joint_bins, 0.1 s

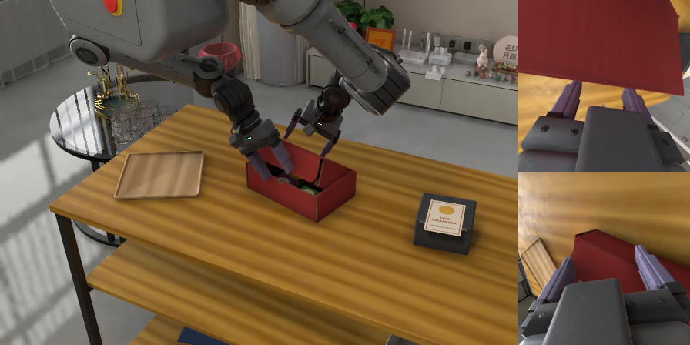R joints 39 17 -68 65 -52 -16 87, 454 17 101, 0 50 -87, 41 -79 -45, 94. L joints 13 29 -64 99 -31 -40 116, 304 -18 104, 17 -49 -85, 23 -82 52, 63. Torso joints 647. Base. Camera -628 -902 933, 59 60 -54, 69 -72 -4

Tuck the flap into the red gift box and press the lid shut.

128 127 127 127 129 127 126 255 126 127 129 128 129 126 131 171 128 128 128 128
